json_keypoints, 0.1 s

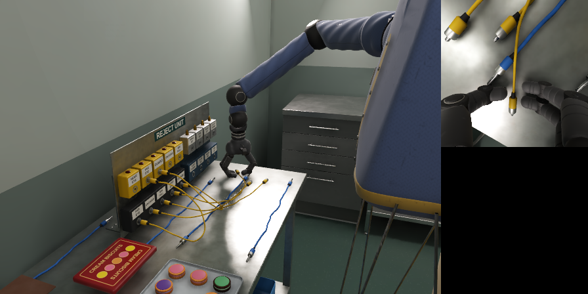R 673 -469 2, 0 -2 -100, 82 58 -1, 24, tips 0 -24 158, 15 22 159, -15 23 160. Base. Camera 150 938 689, 37 -86 -35, -92 -39 -2
{"arm": {"points": [672.1, -466.7, 121.6, 655.0, -481.9, 1.9, 690.5, -456.7, 1.5], "thumb": [0.0, -23.9, 158.2], "index": [15.2, 21.7, 159.1], "middle": [-15.2, 22.6, 159.5]}, "base": [0.0, 0.0, 0.000]}

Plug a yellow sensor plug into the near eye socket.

{"arm": {"points": [670.6, -466.4, 119.4, 653.0, -481.9, -0.4, 689.2, -456.3, -0.8], "thumb": [0.0, -24.1, 158.1], "index": [15.2, 23.0, 160.3], "middle": [-15.2, 23.0, 159.8]}, "base": [0.0, 0.1, 0.000]}
